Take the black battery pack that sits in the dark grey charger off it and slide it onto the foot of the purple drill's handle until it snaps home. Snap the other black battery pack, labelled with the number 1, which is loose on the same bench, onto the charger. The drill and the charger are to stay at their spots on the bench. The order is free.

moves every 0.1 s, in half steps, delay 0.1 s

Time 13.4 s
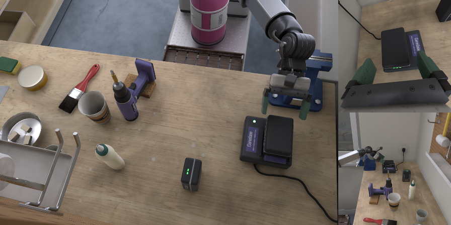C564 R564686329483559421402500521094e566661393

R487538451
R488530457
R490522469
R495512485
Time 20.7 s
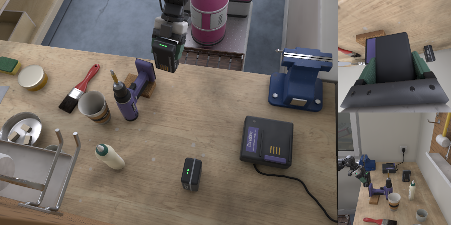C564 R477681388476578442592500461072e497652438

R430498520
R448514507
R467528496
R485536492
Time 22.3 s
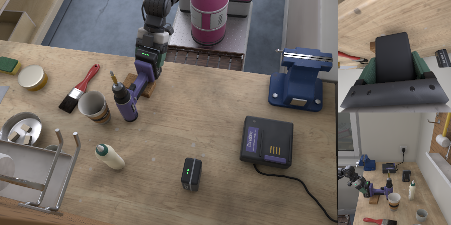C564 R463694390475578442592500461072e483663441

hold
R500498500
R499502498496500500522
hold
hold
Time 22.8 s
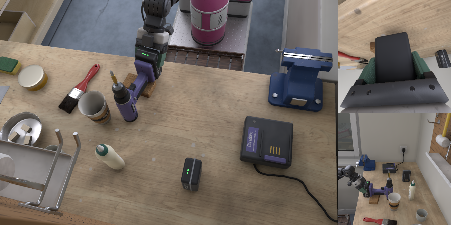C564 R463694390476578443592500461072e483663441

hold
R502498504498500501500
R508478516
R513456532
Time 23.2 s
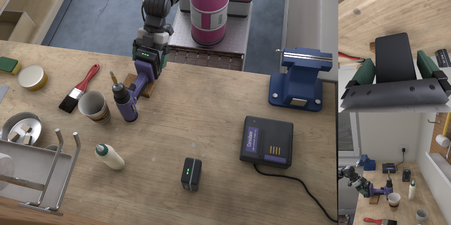C564 R463694390475577442592500461094e483663441

R517444541
R517446541
R510464526
hold
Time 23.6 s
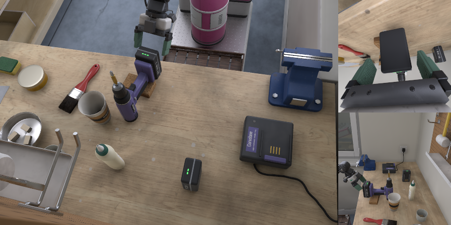C564 R466684397475577442592500461094e486655448

R500498500
hold
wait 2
R513486489503508501500
R529470477507518501500
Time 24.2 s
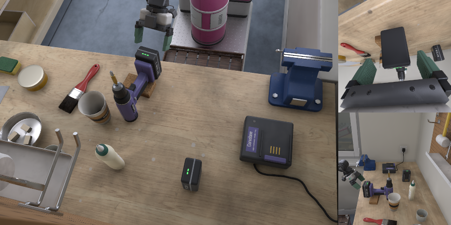C564 R467683399475577442592500461094e486654450

R545456460510530502500
R555448449511538504500
R560444436511542504500
R561448424508546503500
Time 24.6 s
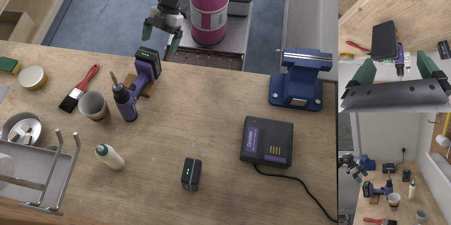C564 R476675391463580453582504444094e498645437

R559456414506546504500
R556464404504544503500
R550476396503542501500
R542488389500538500500
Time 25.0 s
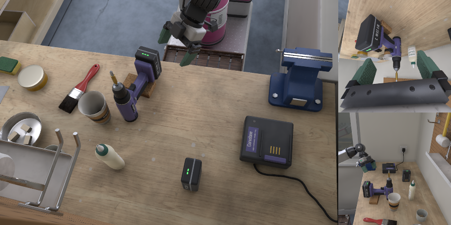C564 R488665374448581471559510420094e515635411

R535500383498536501500
R531506381497536499500
R530510379496534497500
R527510381495534498500
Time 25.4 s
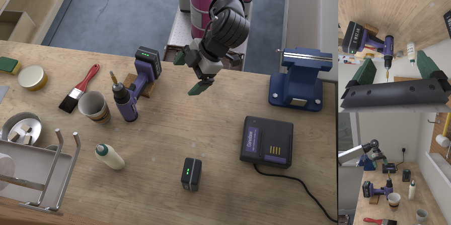C564 R497665349442580486535509407094e525634380

R527514381495532498500
R526514379495532498500
R523516378495534498500
R524516380495534498500
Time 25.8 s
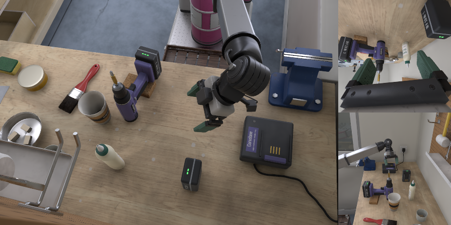C564 R503668324441581498511506401094e530635349

R524518384496532500500
R520520390494528501500
R509522409494524501500
R499528434496518500500
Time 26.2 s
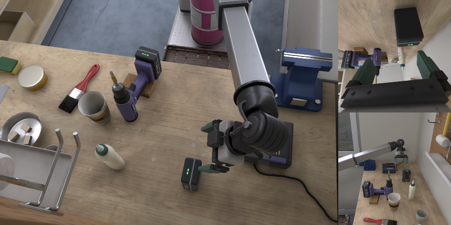C564 R508672299442581509487502401094e535638319

R487532464498510501500
R483528488500504500500
R487516502
R495504503
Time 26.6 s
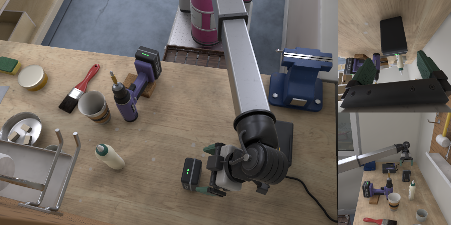C564 R506678290443581513478500403094e533644308

hold
hold
hold
R496520500
R492544502
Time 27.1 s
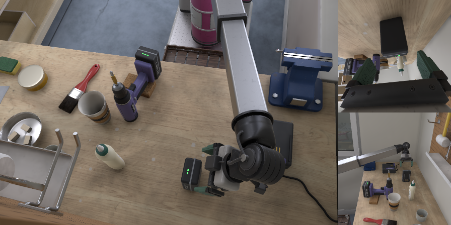C564 R506679290443581513478500402094e532645309

R487560504
R482562504
R474558506
R470550506
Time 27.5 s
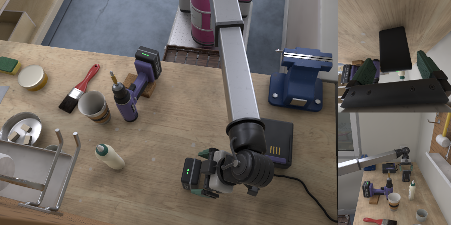C564 R503692291443581513478500402094e530655309

R472536507
R480524505
R488512503
R496504500
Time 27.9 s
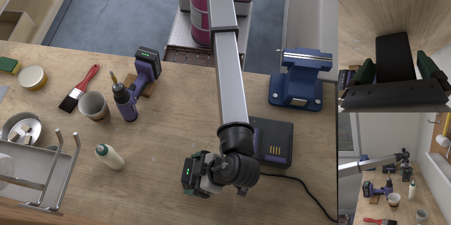C564 R498700292443581513478500402094e525663311

hold
R500498500500498500460
R500498500500498500460
R500498500500500500460
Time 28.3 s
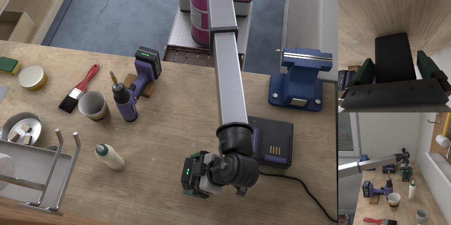C564 R497700292443581512479500402093e525664311

R498498501500500500460
R498498501500500500490
R498498501500500500490
R498498501500500500490
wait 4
R500472500
R504450503502494499500
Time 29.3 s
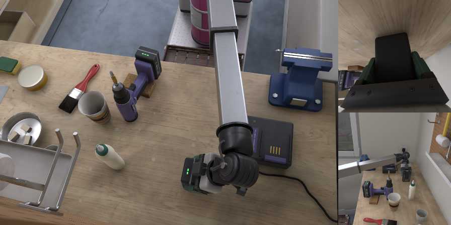C564 R497700292443581512479500402072e525664311

R512448506510478497500
R522462509516460497500
R528472513519448498500
R532480516521442499500
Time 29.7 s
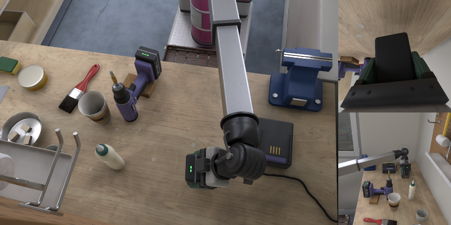C564 R501691293442581507499508400072e527656314

R532482516524438499500
R532482516523438502500
R532482516524440504500
R534482515525440506500
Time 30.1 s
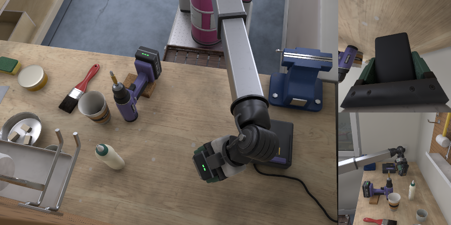C564 R508688297441581495542525412072e534653323

R532482516524440508500
R532482516524440508500
R532484516525440510500
R532486516523440511500
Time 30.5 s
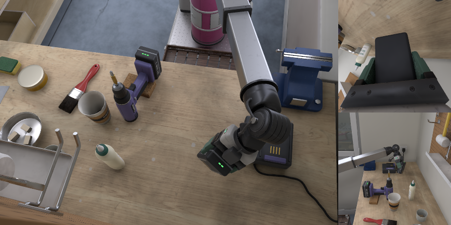C564 R515685300442580483572541444072e540651332

R532486516522440514500
R532486516523442516500
R532486516524442517500
R532486516524442517500
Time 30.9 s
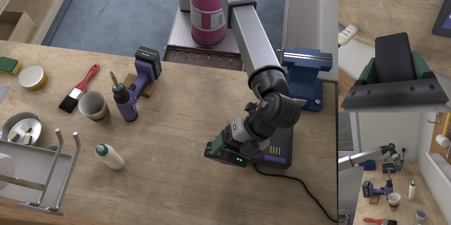C564 R522683303443577472582555487072e546650341

R532486516523442520500
R532488516521442521500
R531488518522442523500
R531490518522442523500
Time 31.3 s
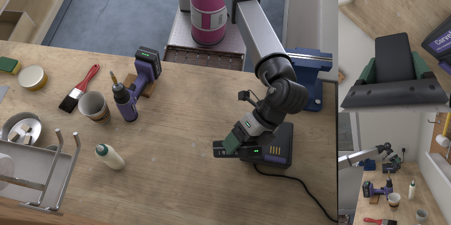C564 R529681306447575461569565531072e551650349

R532490516520442524500
R532492516519444526500
R532494516520444528500
R530494517518444529500
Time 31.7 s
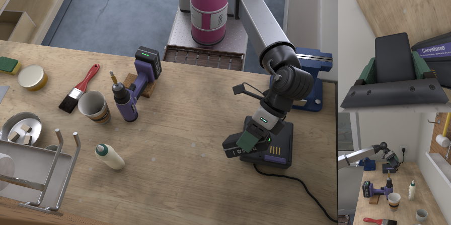C564 R536680310452572451536568564072e555650357

R530494517517444530500
R531494518517446530500
R533496517517446532500
R533496517516446532500
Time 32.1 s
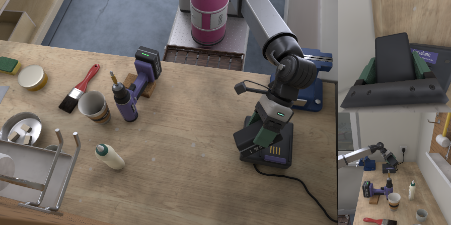C564 R543679313458570442493561579072e558651365

R533496517514446533500
R531496518512446534500
R530498517511446537500
R530498517509448538500
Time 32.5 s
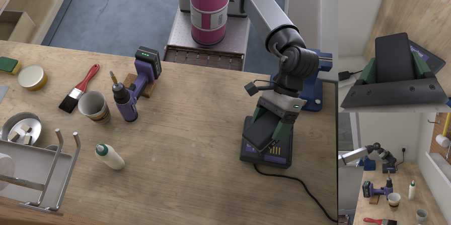C564 R550679317466566433448546572072e562652373

R531498518507448539500
R531498518508448540500
R531498518506452539500
R530500517505456538500
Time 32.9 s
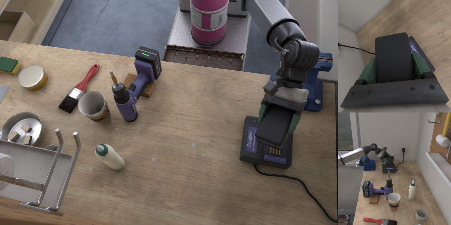C564 R557680320475562426415522548072e564655380

R524508513503462534500
R516516510501468526500
R508524507501482515500
R502528504
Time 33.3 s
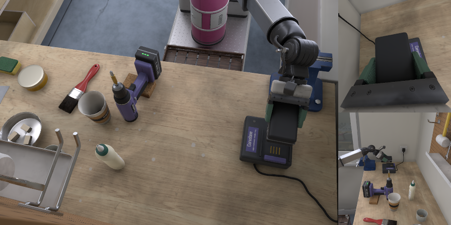C564 R562683323481559421403501524072e566658385

R500518500501498502500
hold
hold
hold
R496516502497500499500
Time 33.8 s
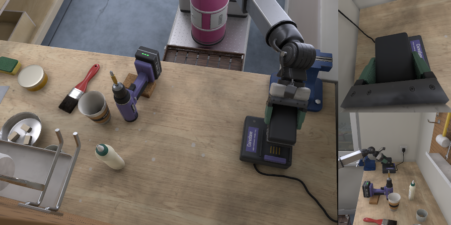C564 R562686323481559421402499522072e566662386

R496534500
R496538500
R496530497
R496522495
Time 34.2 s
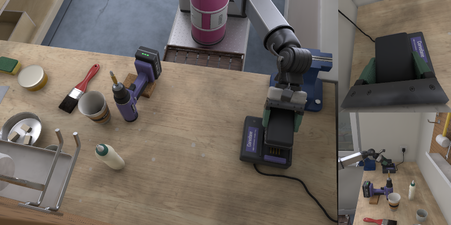C564 R562692323482558421402500522072e565668386

R496514491
R493512481
R492514469
R492516464
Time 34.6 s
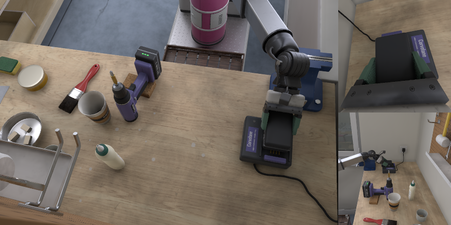C564 R562695322482558421402500522072e565670385

R492518464
R491518473
R492518479500500500500
R494516487
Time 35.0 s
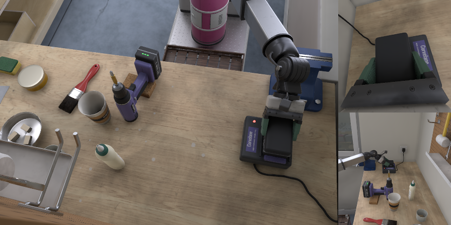C564 R561695318482558421402500522072e564670381

R495512494
R496508500
R496506506
R496504506
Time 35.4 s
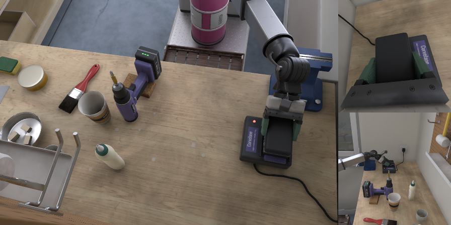C564 R561695318482558421402500522072e564670381

hold
hold
R495502504
R495500503500500500522
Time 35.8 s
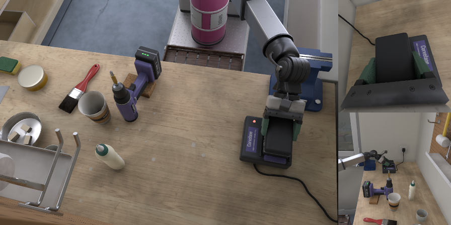C564 R561695318482558421402500522072e564670381

hold
hold
hold
R500494504
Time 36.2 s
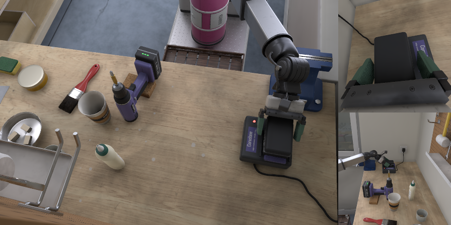C564 R561695318482558421402500522094e564670381

R504480522
R509466542
R512458557
R510458557
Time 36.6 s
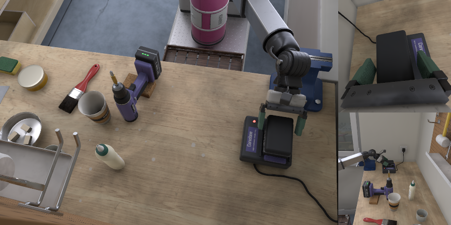C564 R562691323482558421402500522094e565667386

R507472537
hold
R499498498
hold
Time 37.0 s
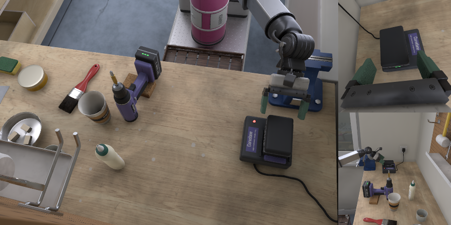C564 R564686331482558421402500522094e566663393

R496496502501500497500
R479492512503506492500
R458488524506512484500
R436482538509520473500
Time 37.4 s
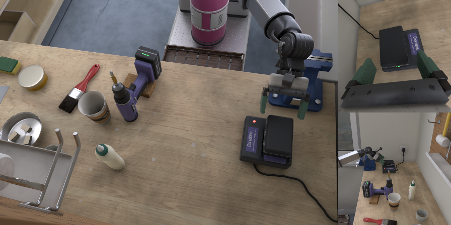C564 R562685331482559422403502523094e565662394

R419476548513526467500
R409474555516532464500
R403472558516534464500
R402474558516536464500
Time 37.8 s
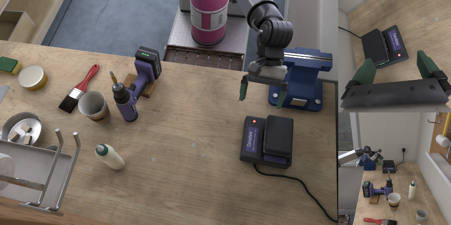C564 R546681341483570430411520541094e551654399

R401474557517538465500
R403476556517538467500
R403476556517540470500
R401478557517542470500
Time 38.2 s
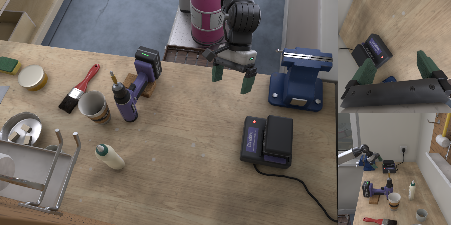C564 R526676353486581444433534566094e531644405

R400480555517542472500
R397482554518542473500
R398486551518542473500
R398488551521544474500
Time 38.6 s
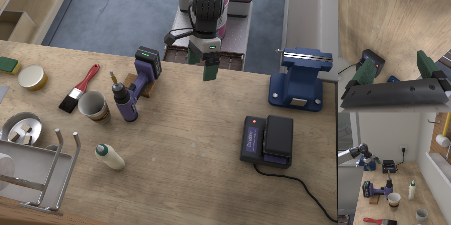C564 R505672365489590458464536586094e512637409

R398490551522544476497
R399492549520544477500
R401494548521544479500
R403496547522544481500
